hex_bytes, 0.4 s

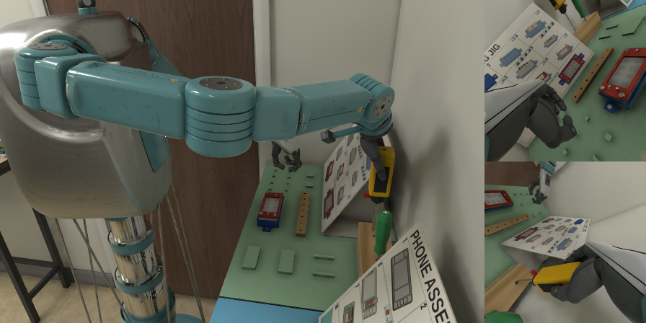R 281 370 673, 33 94 -8, 25 0 97, 36, tips 15 21 124, 20 71 125, 4 72 125. L 117 555 1023, 0 100 -1, -86 1 51, 5, tips 17 -32 107, 18 -61 107, 7 -44 74. Base. Camera 624, -3 45 89, 100 6 0

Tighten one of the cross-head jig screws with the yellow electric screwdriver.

B9384866C7FE7F87E7C80800800800800800800800800800800800800800800800F19800800800800800800800800800800800800
